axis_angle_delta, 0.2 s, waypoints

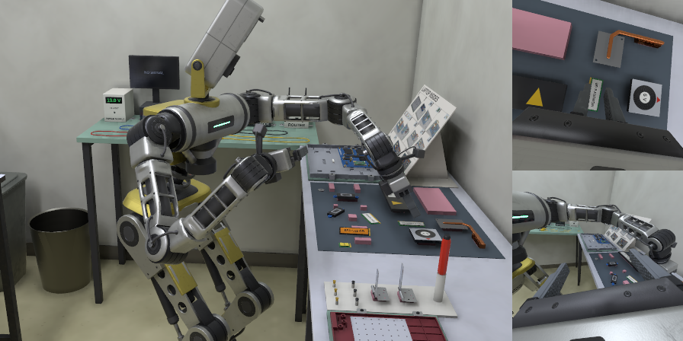R 367 -81 1010, -22 97 -8, 90 23 36, 110. L 632 179 845, 46 27 -85, 50 -86 0, 25. Base. Camera 1055 -1197 1415, -54 78 -32, 82 57 2

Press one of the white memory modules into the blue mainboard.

right position: 0.0 0.0 0.1
left position: -0.1 0.0 -1.5; rotation: 0.17 0.87 -0.46 0.1
base: 0.0 0.0 0.0
